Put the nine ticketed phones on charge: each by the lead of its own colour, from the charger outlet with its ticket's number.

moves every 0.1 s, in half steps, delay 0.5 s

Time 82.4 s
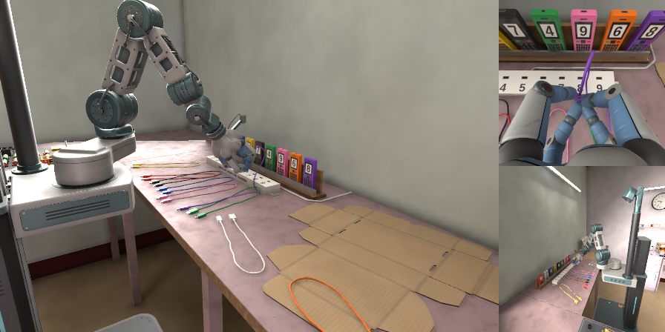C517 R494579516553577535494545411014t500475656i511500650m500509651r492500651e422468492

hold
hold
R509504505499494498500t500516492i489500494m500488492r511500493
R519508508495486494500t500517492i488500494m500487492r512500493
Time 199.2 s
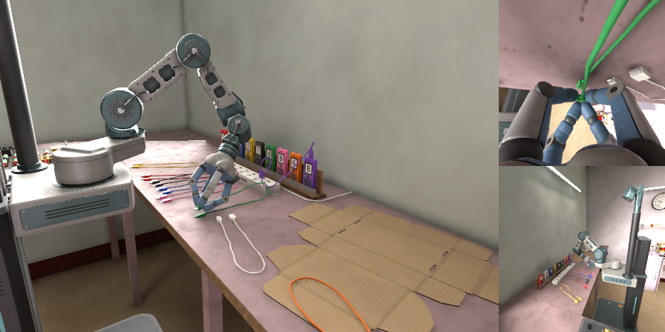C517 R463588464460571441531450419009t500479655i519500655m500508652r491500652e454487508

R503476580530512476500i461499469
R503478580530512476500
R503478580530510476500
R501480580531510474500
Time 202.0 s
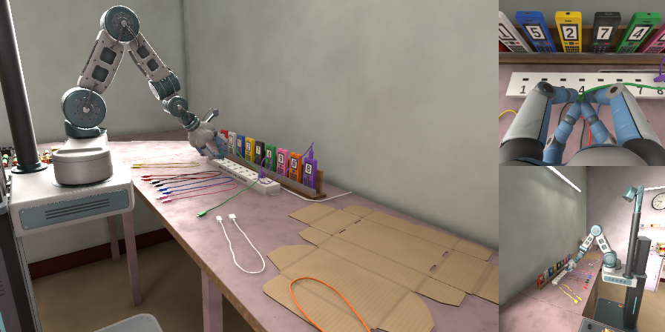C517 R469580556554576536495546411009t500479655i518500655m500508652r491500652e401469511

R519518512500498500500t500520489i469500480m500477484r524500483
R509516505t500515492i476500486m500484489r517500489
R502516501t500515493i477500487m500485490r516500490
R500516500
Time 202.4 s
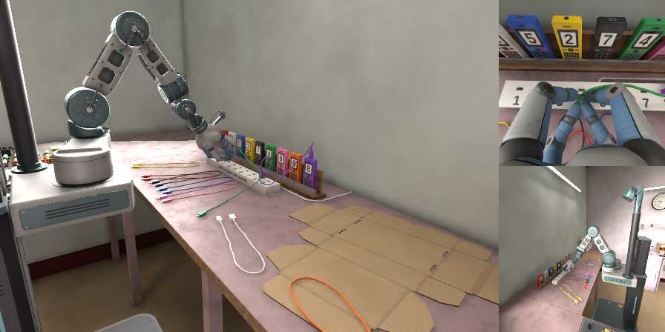C517 R476583560554576537496546411010t500479656i519500656m500508652r490500653e407472515

R498518499t500518490i472500482m500480486r521500485
R498520499t500522488i467500477m500475481r526500481
Rt500525485i462500472m500471476r530500476
Rt500528482i459500467m500468471r534500471
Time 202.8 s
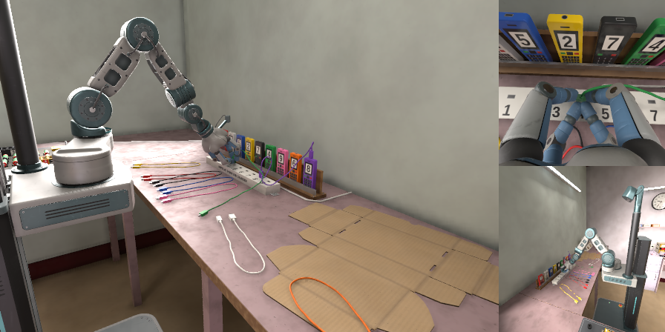C517 R479586563554576537498545411010t500479655i519500656m500508652r490500653e412475518

Rt500531479i455500461m500465466r537500465
Rt500532478i454500459m500463464r539500463
R498518499
R498510499
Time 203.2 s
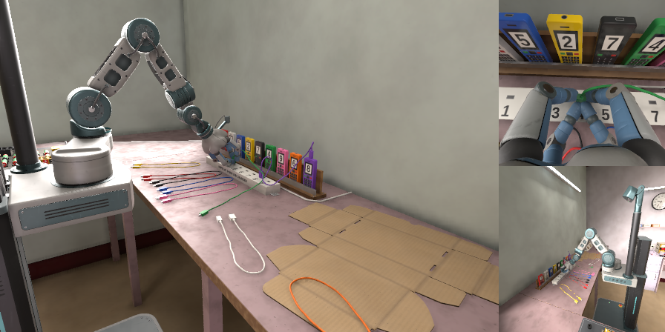C517 R480587563555575538498546411009t500479655i519500655m500507652r490500653e413476518

R498502499
R496498499
R494494498
R493494496t500530480i456500462m500466467r536500466
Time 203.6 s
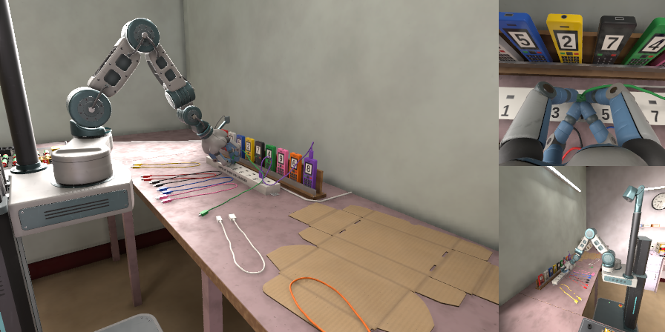C517 R479587562555575538498546411008t500480655i518500655m500507652r491500652e413476518

R495500494t500526484i462500470m500471475r531500474
R499508498t500523487i466500475m500475480r527500479
R498514499
R498516499t500525485i463500472m500472477r530500476
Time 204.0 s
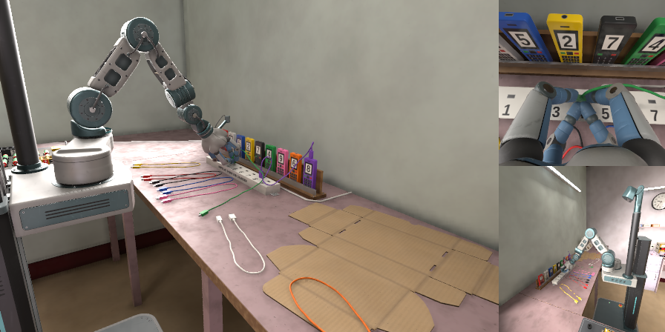C517 R479586562554576537498546411007t500480655i518500655m500507652r491500652e413475518

R498520499t500528482i459500467m500468472r534500471
R498520499t500531480i456500462m500465467r537500466
Rt500532478i454500459m500464464r539500463
hold
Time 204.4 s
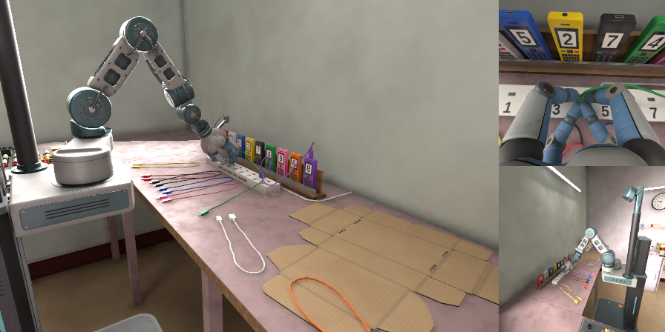C517 R478586562554576537498546411008t500479655i518500655m500507652r490500652e412475518

hold
R498512499
R498504499
R500498500
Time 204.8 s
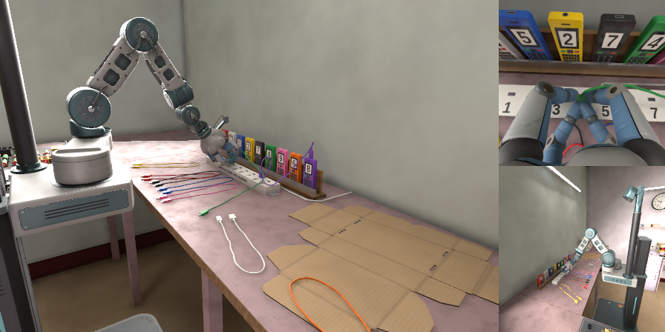C517 R478587562555575538498546411008t500480655i518500655m500507652r491500652e413476518

R501494502
R505496506
R506500508t500528482i459500466m500468471r534500470
R503508505t500523487i465500475m500474479r528500478
R502514501i466500476m500475480r527500479
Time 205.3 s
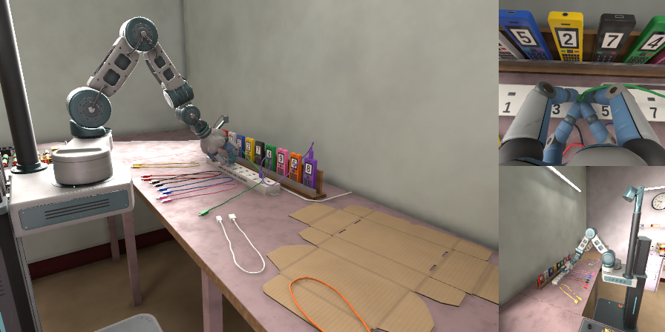C517 R478586562554575537498546411008t500480655i518500655m500507652r491500652e412475518

R500516500
R498520499t500526484i461500470m500471475r532500474
Rt500530481i458500465m500467470r536500469
Rt500532478i454500459m500464464r539500463
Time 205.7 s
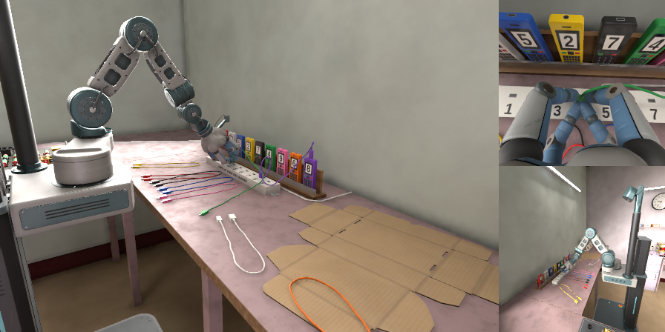C517 R479586563554576537498545411008t500480655i518500655m500507651r491500652e412475518

hold
hold
R498516499
R498512499
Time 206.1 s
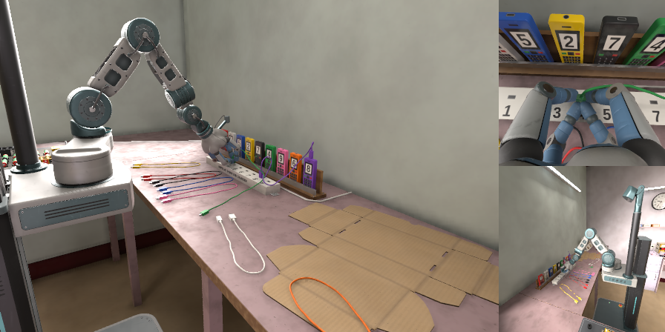C517 R479587563555575538498546411008t500479655i518500655m500507652r490500652e413476519

R498504499
R498498499
R500494500
R500492500
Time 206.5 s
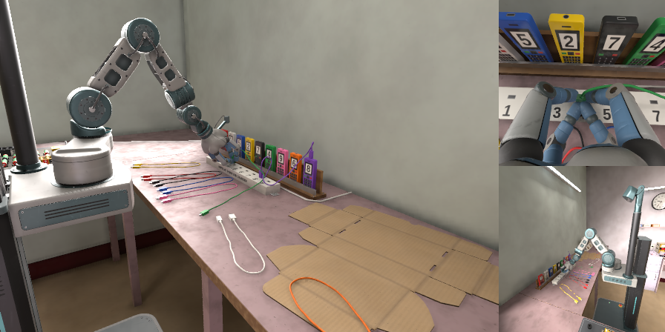C517 R479587563555575538498546411008t500480655i518500655m500506651r491500652e413476519

Rt500528482i459500466m500468471r534500470
Rt500523487i465500475m500474479r528500478
Ri466500476m500475480r528500479
hold
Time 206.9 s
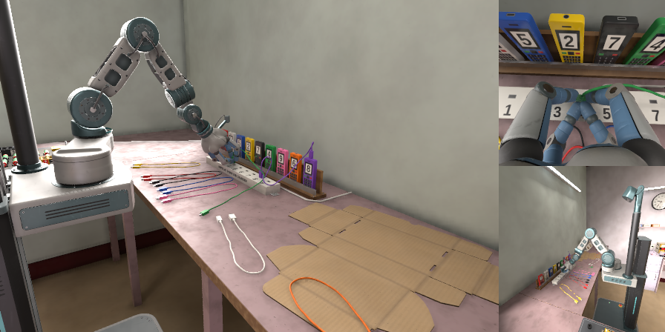C517 R479586563554576537498545411008t500480655i518500655m500506651r491500652e413475518

hold
R502500499500498500500t500519491i472500482m500481486r522500485
R503500497498496499500t500514494i478500487m500486491r516500490
R505502497498496499500
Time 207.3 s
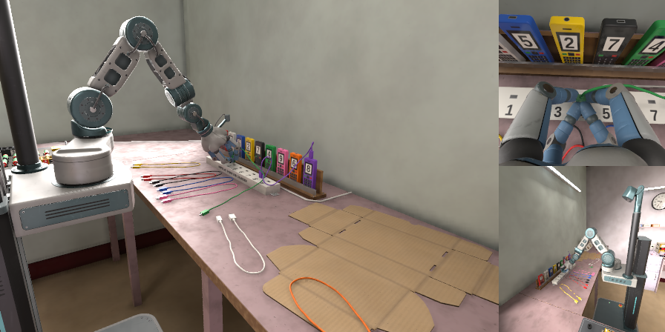C517 R479586563554576537498545411008t500479655i518500655m500507651r490500653e412475518

R504502499500496500500t500515493
R502500499
hold
hold
hold
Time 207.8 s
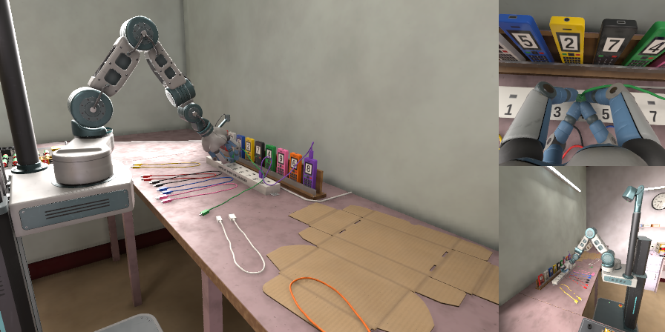C517 R479586563553576537499545411009t500479656i518500655m500507652r490500653e413475518

R500504500
R500508500
R500512500
R500516500
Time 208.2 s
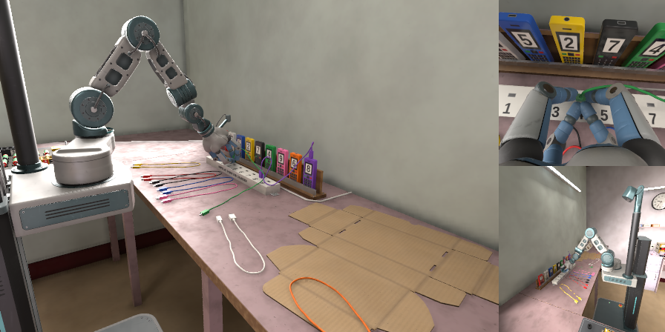C517 R480586562553576538501545411010t500478656i518500655m500507652r490500653e413475517

R498518499t500520490i472500483m500480486r522500485
R498520499t500523487i467500478m500476481r527500480
Rt500526484i463500472m500472476r531500475
Rt500529481i459500467m500468471r535500470
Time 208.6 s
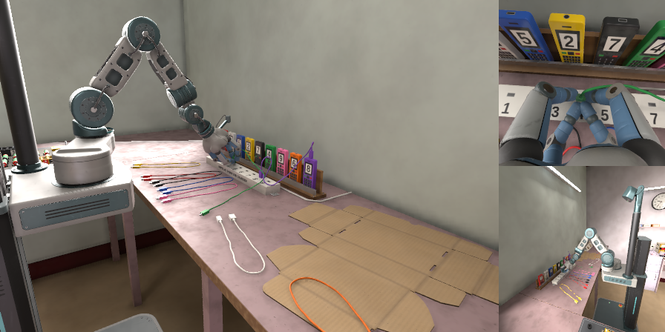C517 R480587563553576538501545411010t500478656i518500655m500507652r490500653e414475517

Rt500532479i456500462m500465467r538500465
Rt500533477i455500459m500464464r540500462
hold
R498522501i455500460
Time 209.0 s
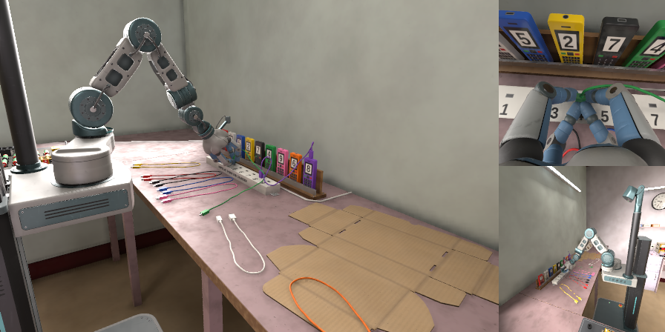C517 R480587563554575539501546411009t500479656i518500655m500507652r490500653e415476518

R499526502
hold
R501526504
R501528502
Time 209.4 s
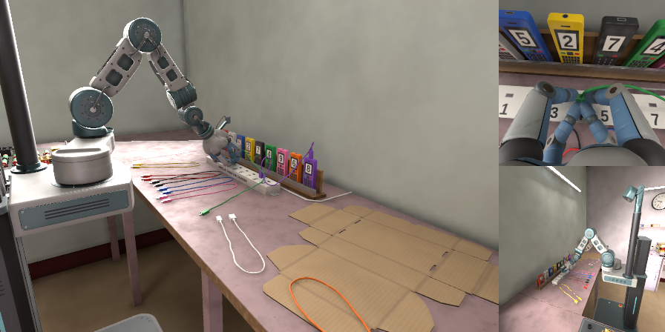C517 R480587562554575539501546411008t500479655i517500655m500506651r490500653e415476518

R499528502
hold
hold
R499528504
R498528506
